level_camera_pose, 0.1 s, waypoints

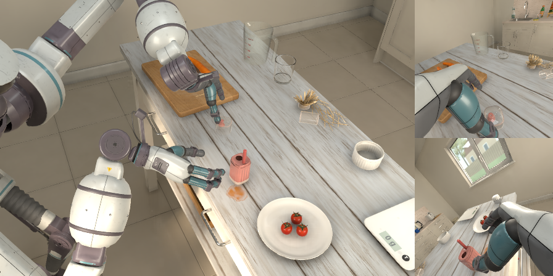R 16 814 779, 77 44 47, 53 -1 -85, 74, tips 21 11 153, 30 105 155, 6 105 155. L 53 854 1082, 39 92 -6, -14 -1 -99, 70, tips 21 4 153, 21 -119 155, 8 -54 93. Camera 939, 1 68 74, 100 -2 0
R504703445577544547553499415074t500500500i500500500m500500500 L513713521539592494486499401070t500500500i500500500m500500500

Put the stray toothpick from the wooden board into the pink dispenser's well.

R504703445577544547552500415075t500499500i500501500 L509711528535594498497499400051t500486500i500514500
